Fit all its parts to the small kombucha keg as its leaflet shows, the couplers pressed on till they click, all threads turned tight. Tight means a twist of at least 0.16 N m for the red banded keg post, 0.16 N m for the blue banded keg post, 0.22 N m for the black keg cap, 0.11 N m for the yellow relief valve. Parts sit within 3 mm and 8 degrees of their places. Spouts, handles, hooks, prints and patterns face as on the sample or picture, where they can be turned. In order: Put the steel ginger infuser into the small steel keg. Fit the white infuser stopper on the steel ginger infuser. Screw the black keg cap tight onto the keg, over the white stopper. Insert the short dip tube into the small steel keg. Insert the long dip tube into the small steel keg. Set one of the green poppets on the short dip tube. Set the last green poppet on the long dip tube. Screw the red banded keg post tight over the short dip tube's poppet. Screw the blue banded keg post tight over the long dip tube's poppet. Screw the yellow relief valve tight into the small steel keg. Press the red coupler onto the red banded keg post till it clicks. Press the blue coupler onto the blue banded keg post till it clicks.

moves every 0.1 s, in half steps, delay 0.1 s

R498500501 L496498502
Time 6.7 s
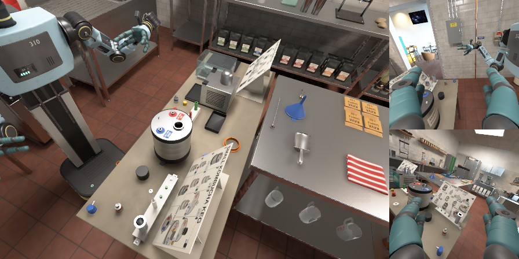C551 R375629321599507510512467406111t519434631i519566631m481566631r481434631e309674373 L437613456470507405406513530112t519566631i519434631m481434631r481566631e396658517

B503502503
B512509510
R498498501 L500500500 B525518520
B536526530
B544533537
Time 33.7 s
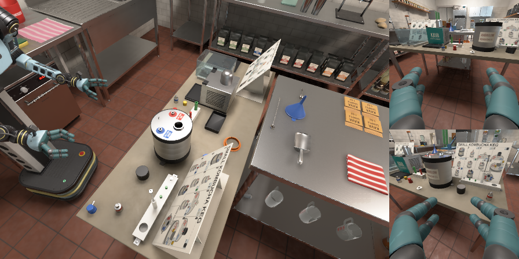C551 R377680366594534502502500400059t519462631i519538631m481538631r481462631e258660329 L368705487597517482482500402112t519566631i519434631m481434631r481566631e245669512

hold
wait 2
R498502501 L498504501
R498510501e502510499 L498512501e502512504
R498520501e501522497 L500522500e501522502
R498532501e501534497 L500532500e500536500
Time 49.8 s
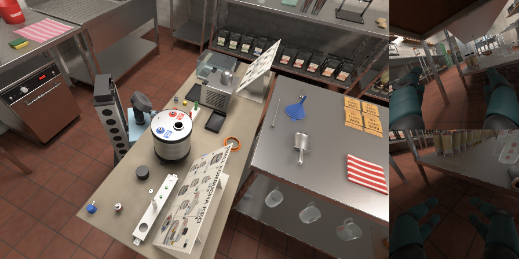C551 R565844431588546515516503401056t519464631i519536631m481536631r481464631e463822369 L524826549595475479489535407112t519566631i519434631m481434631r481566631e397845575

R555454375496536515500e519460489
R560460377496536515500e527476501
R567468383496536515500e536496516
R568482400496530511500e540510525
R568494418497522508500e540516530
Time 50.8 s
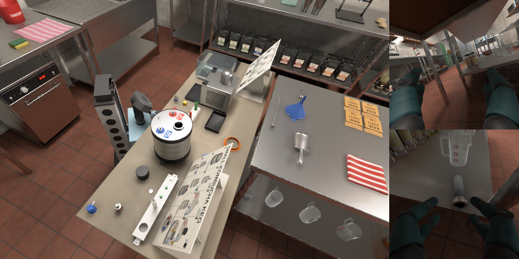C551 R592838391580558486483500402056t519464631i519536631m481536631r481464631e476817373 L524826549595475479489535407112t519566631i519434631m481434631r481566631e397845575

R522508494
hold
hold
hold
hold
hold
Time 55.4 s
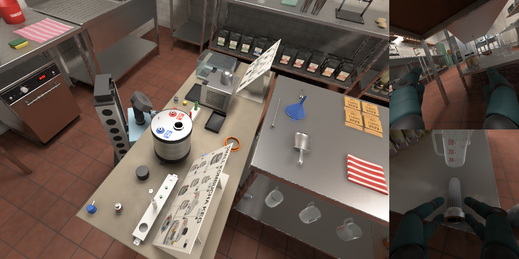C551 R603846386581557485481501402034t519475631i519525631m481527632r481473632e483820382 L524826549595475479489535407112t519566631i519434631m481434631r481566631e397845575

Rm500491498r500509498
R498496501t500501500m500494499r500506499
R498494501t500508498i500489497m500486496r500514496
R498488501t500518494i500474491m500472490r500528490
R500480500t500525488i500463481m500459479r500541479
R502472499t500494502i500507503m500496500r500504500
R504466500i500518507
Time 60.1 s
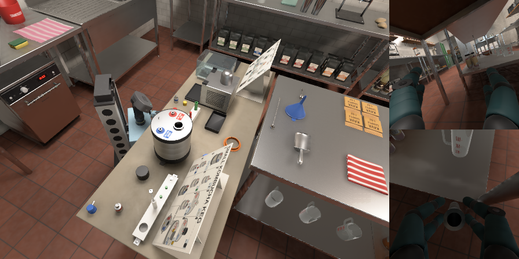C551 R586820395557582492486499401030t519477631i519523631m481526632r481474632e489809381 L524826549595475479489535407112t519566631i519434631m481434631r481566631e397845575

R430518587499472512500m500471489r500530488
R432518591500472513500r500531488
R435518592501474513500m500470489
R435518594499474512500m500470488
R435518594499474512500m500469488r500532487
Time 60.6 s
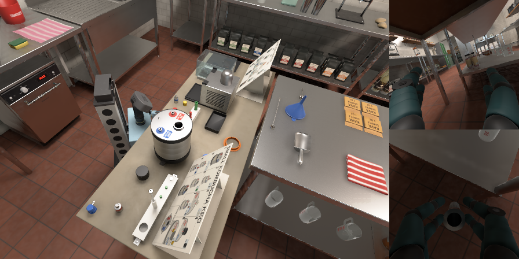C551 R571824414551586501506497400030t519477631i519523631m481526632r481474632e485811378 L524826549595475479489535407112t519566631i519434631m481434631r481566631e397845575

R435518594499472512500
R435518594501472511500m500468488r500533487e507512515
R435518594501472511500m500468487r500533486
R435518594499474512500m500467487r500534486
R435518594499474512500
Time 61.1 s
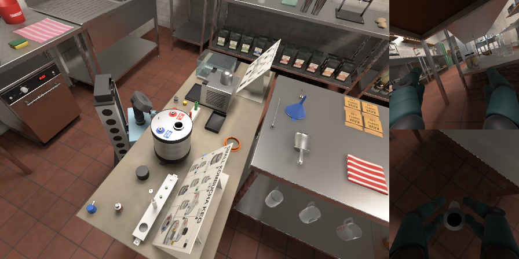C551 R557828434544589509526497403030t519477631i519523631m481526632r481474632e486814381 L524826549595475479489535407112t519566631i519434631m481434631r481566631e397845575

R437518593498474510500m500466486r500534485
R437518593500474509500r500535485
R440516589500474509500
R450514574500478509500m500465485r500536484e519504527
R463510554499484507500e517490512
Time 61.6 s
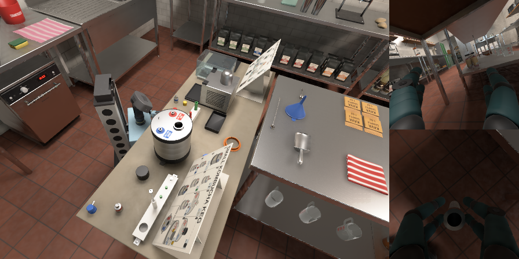C551 R544832454535592515543498410030t519477631i519523631m481526632r481474632e489819388 L524826549595475480489535407112t519566631i519434631m481434631r481566631e397845575

R479506530m500464485e510486502
R489500514501496502500m500464484r500537483
Rm500463484
hold
Rm500462483r500538482
hold
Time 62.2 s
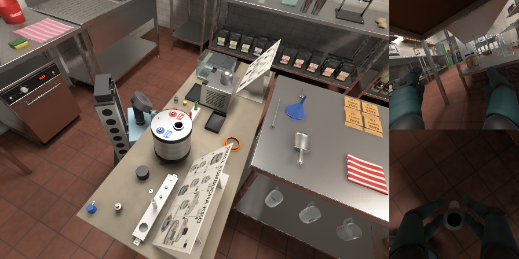C551 R540833460532593517548499413030t519477631i519523631m481526632r481474632e491817390 L524826549595475479489535407112t519566631i519434631m481434631r481566631e397845575

B496500496
Rm500461482r500539481 B488499490
R499498498 B478499482
B468499475
Rm500460481r500540481 B460499467
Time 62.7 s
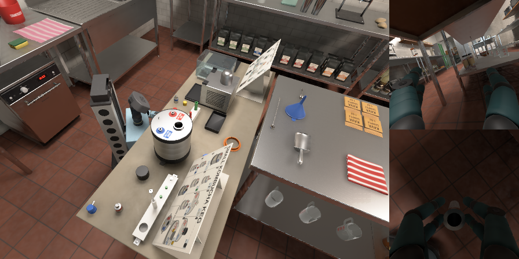C551 R534834453533593516545499411030t519477631i519523631m481526632r481474632e485817387 L520826544594475476486535407112t519566631i519434631m481434631r481566631e395845574

B453498461
B446498455
B440499451
B434500446
B430500443
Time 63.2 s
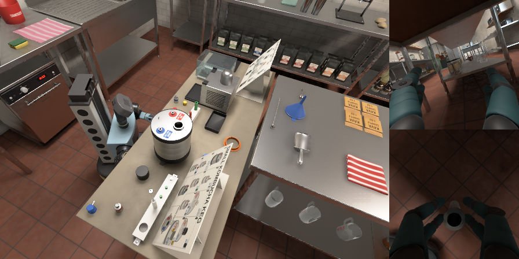C551 R503834428535593511531499405030t519477631i519523631m481526632r481474632e447817371 L503826520589475462472535411112t519566631i519434631m481434631r481566631e385845569

B427499440
B426499439
B426500438
B426500439
B428500441
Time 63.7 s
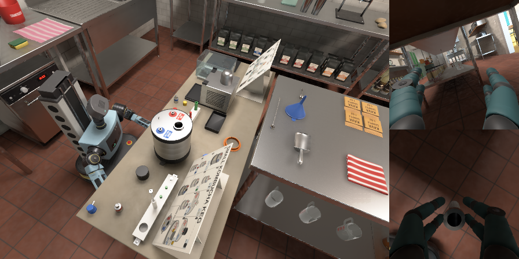C551 R454834402536593503510499401030t519477631i519523631m481526632r481474632e388817358 L473826491579475444454535419112t519566631i519434631m481434631r481566631e368845565

B431499444
B436499447
B441499451
B447499456
B454499462
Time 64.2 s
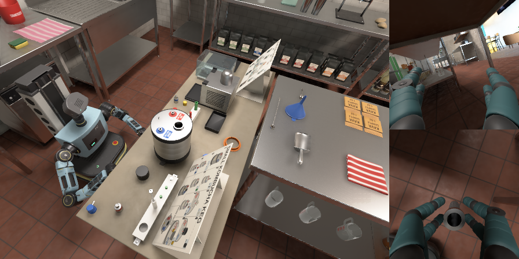C551 R406834388536593496491499400030t519477631i519523631m481526632r481474632e331817357 L442826472567475430439535429112t519566631i519434631m481434631r481566631e353845564

B462499468
B470499475
B479499483
B489499491
hold
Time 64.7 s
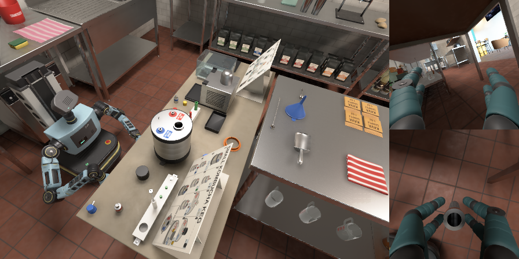C551 R382833384536593493482499402030t519477631i519523631m481526632r481474632e301817362 L426826465560475424433535435112t519566631i519434631m481434631r481566631e344845565

hold
hold
hold
hold
hold
hold
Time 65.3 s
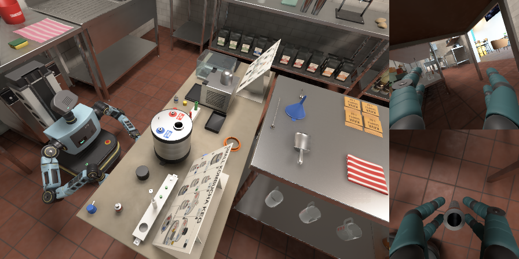C551 R382833384536593493482499402030t519477631i519523631m481526632r481474632e300817362 L426826464560475424433535435112t519566631i519434631m481434631r481566631e344845565

R500494500 L500494500
R500488500e500490500 L500488500e500490500
R500480500e500480500 L500480500e500480500
R498472501e498470501 L498472501e500468500
R498464501e498464501 L498464501e500462500
R498456501e500456500 L498456501e500456500
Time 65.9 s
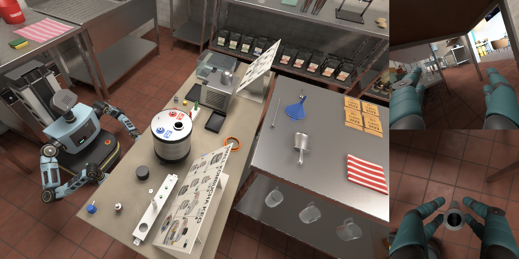C551 R382831384536593493482499402030t519477631i519523631m481526632r481474632e300815362 L426823464560475424433535435112t519566631i519434631m481434631r481566631e344842565

R500448500e502450499 L500448500e502452499
R500442500e504448500 L500442500e501450497
R500434500e506444499 L500434500e498450496
R498436501e504444500 L498436501e499448498
R498442501e502446499 L498442501e500448500
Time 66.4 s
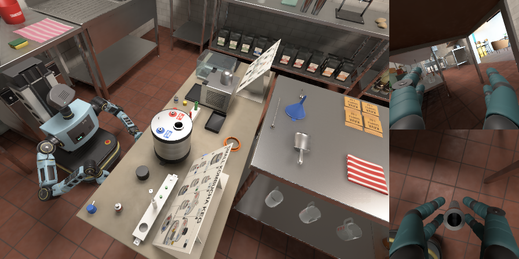C551 R382820384535593493482499402030t519477631i519523631m481526632r481474632e300804362 L426812464560475424433535435112t519566631i519434631m481434631r481566631e344832564

R498448501e500450500 L498450501e500448500
R500448500e500450500 L500450500e500448500
R500446500e500448500 L500448500e500448500
R500446500e500448500 L500446500e502448499
R498446501e502448499 L498446501e500448500
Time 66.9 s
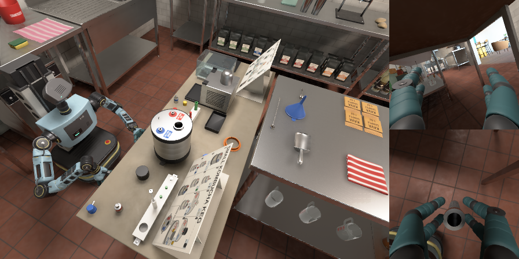C551 R382808384536593493482499402030t519477631i519523631m481526632r481474632e300793362 L426800464560475424433535435112t519566631i519434631m481434631r481566631e344821564

R498446501e500448500 L498446501e500448500
R498444501e502448499 L498446501e500448500
R500446500e500448500 L500446500e502448499
R500448500e500448500 L500448500e502448499
R500450500e500450500 L500450500e500448500
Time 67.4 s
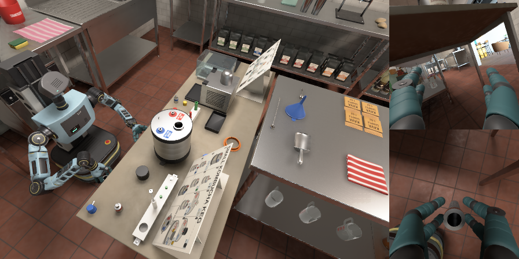C551 R382796384536593493482499402030t519477631i519523631m481526632r481474632e300782362 L426789464560475424433535435112t519566631i519434631m481434631r481566631e344810564

R498450501e500450500 L498450501e500448500
R498446501e501450502 L498446501e500448500
R498446501e500448500 L498446501e500448500
R500446500e500448500 L498446501e500448500
R500448500e500448500 L498448501e500448500
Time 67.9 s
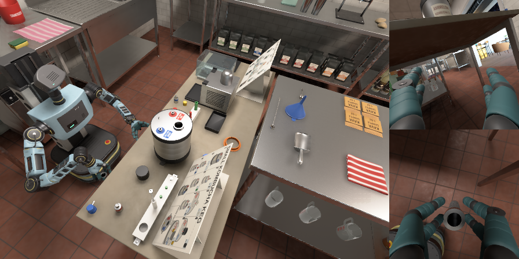C551 R382785384536593493482499402030t519477631i519523631m481526632r481474632e300771362 L426777464560475424433535435112t519566631i519434631m481434631r481566631e344799564

R498444501e502448499 L500446500e502448499
R498446501e502448499 L500446500e502448499
R498446501e500448500 L500446500e502448499
R500450500e500448500 L498450501e500448500
R498446501e500448500 L498448501e500448500
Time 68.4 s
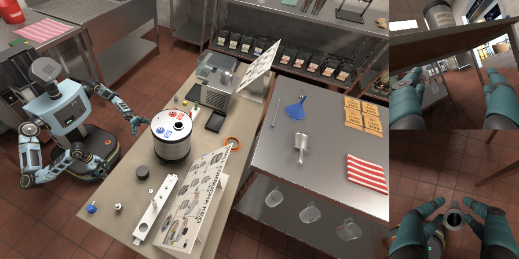C551 R382774384536593493482499402030t519477631i519523631m481526632r481474632e300759362 L426766464560475424433535435112t519566631i519434631m481434631r481566631e344788564

R498448501e500448500 L498448501e500448500
R498446501e500448500 L498446501e500448500
R498448501e500450500 L498448501e502448499
R500448500e501450502 L498448501e502448499
R500448500e501448502 L498448501e502448499
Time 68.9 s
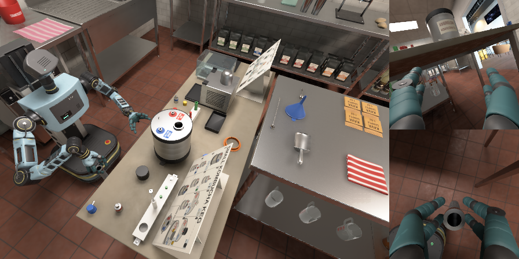C551 R382763384536593493482499402030t519477631i519523631m481526632r481474632e300748362 L426755464560475424433535435112t519566631i519434631m481434631r481566631e344776564

R500444500e503446501 L500444500e502448499
R498446501e500448500 L500446500e502448499
R498446501e500448500 L498446501e502448499
R498448501e500448500 L498448501e500448500
R498446501e500448500 L498446501e500448500
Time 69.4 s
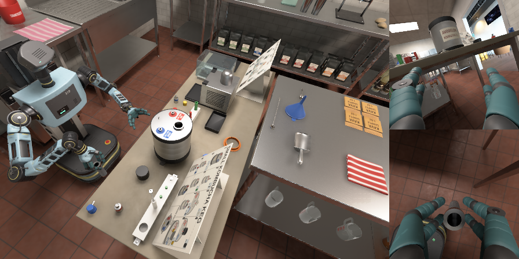C551 R382752384536593493482499402030t519477631i519523631m481526632r481474632e300737362 L426744464560475424433535435112t519566631i519434631m481434631r481566631e344765564

R498446501e500448500 L498448501e502448499
R498448501e500448500 L498448501e502448499
R498448501e500448500 L498450501e502448499
R498452501e498450501 L498452501e503448501
R498458501e498452501 L498458501e503448501
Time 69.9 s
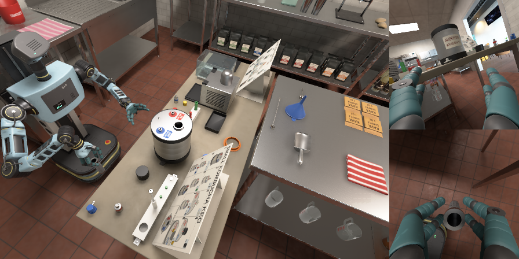C551 R382741384536593493482499402030t519477631i519523631m481526632r481474632e300726362 L426733464560475424433535435112t519566631i519434631m481434631r481566631e344754564

R498466501e496460502 L498466501e503454501
R498474501e498470501 L500474500e503466501
R498482501e500482500 L500482500e502480499
hold
hold
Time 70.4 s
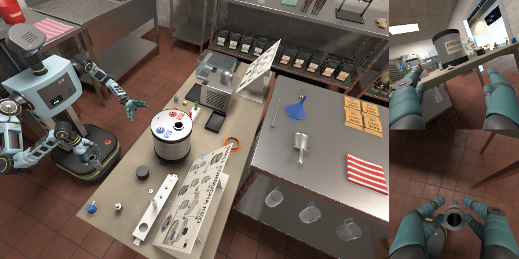C551 R382734384536593493482499402030t519477631i519523631m481526632r481474632e299718362 L426726464560475424433535435112t519566631i519434631m481434631r481566631e344745565

hold
L498496501
R500492500 L498492501
R500484500e503488501 L498484501e500488500
R498474501e502476499 L498476501e501476502
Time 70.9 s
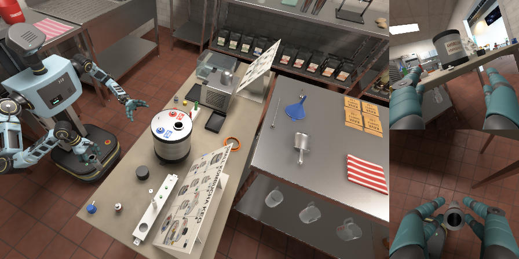C551 R382733384536593493482499402030t519477631i519523631m481526632r481474632e299717362 L426725464560475424433535435112t519566631i519434631m481434631r481566631e344745564

R498464501e500464500 L498464501e501462502
R498456501e500456500 L498456501e501454502
R498448501e503450501 L498446501e500450500
R498438501e504446500 L498438501e499450498
R498436501e504444500 L498436501e498450496
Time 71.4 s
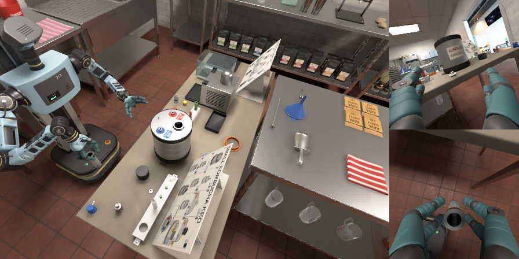C551 R382725384535593493482499402030t519477631i519523631m481526632r481474632e300710362 L426717464560475424433535435112t519566631i519434631m481434631r481566631e344737565

R498436501e504444500 L498438501e499448498
R498440501e504444500 L498440501e501446497
R498442501e503446501 L498444501e502446499
R498444501e502446499 L498444501e502448499
R498446501e502448499 L498448501e502448499
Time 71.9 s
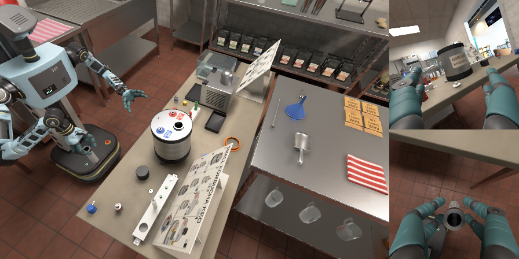C551 R382712384536593493482499402030t519477631i519523631m481526632r481474632e300698362 L426704464560475424433535435112t519566631i519434631m481434631r481566631e344726564

R498450501e500448500 L498450501e502448499
R498448501e500448500 L499448503e502448499
R498448501e500448500 L498448501e502448499
R498448501e501448502 L498448501e502448499
R498446501e503448501 L498446501e502448499
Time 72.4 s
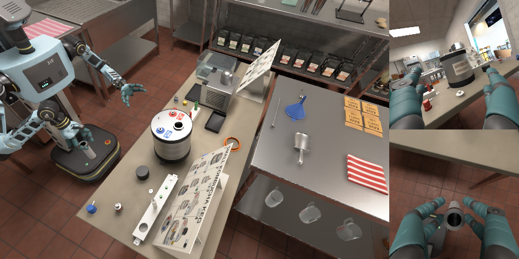C551 R382701384536593493482499402030t519477631i519523631m481526632r481474632e300687362 L426693464560475424433535435112t519566631i519434631m481434631r481566631e344715564

R498446501e503448501 L498446501e502448499
R498448501e503448501 L498448501e502448499
R498446501e503448501 L498446501e502448499
R498448501e500448500 L498448501e502448499
R498444501e503448501 L498446501e502448499
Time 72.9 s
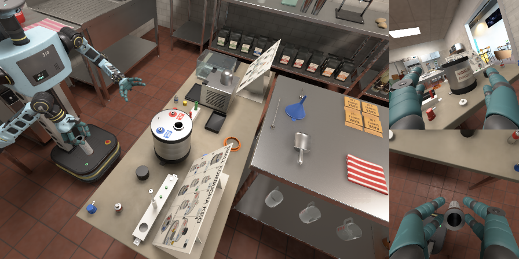C551 R382690384535593493482499402030t519477631i519523631m481526632r481474632e300676362 L426682464560475424433535435112t519566631i519434631m481434631r481566631e344704564

R498444501e503448501 L498446501e501448497
R498444501e503446501 L498444501e502448499
R498448501e500448500 L498448501e502448499
R498448501e500448500 L498446501e502448499
R498448501e500448500 L498448501e502448499
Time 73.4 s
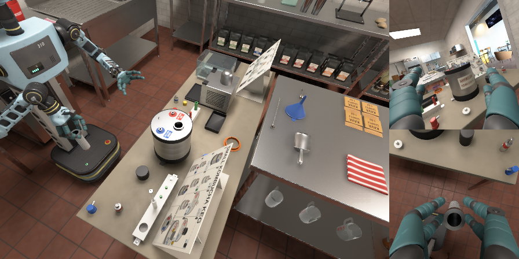C551 R382678384536593493482499402030t519477631i519523631m481526632r481474632e300664362 L426670464560475424433535435112t519566631i519434631m481434631r481566631e344693564

R498446501e500448500 L499446503e502448499
R498448501e500448500 L498448501e500448500
R498446501e503448501 L498446501e502448499
R498446501e503448501 L498448501e502448499
R498448501e500448500 L498448501e502448499
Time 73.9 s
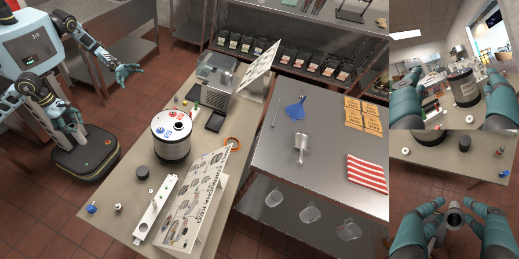C551 R382667384536593493482499402030t519477631i519523631m481526632r481474632e300653362 L426659464560475424433535435112t519566631i519434631m481434631r481566631e344681564

R498454501e498450501 L498454501e501446502
R498462501e496454500 L496462502e503448503
R498472501e498466501 L496472502e503460503
R496482502e500480500 Le503478501
L498490501
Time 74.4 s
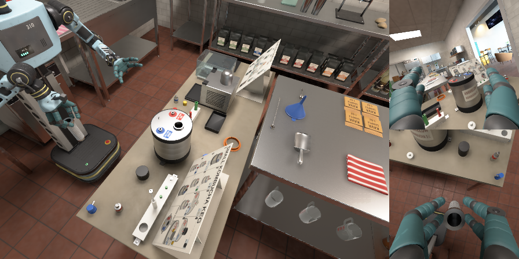C551 R382659384536593493482499402030t519477631i519523631m481526632r481474632e299643362 L426651464560475424433535435112t519566631i519434631m481434631r481566631e344670565

R498496501
hold
hold
hold
hold
B504500500
